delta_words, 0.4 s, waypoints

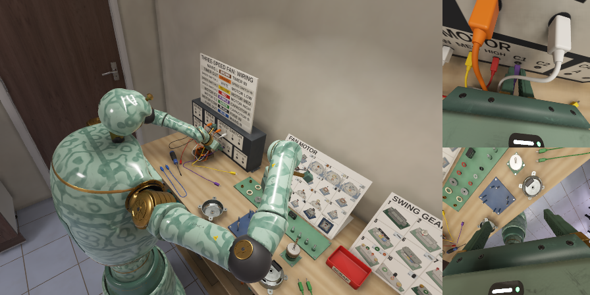R 189 621 524, 0 100 1, 17 1 -99, 110. L 26 876 1156, 55 72 42, 62 -1 -79, 11. Base. Camera 932, 2 60 80, 100 -4 0

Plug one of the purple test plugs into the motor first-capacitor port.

R right 1 L right 9 down 2 away 8 tipaway 0 close 10
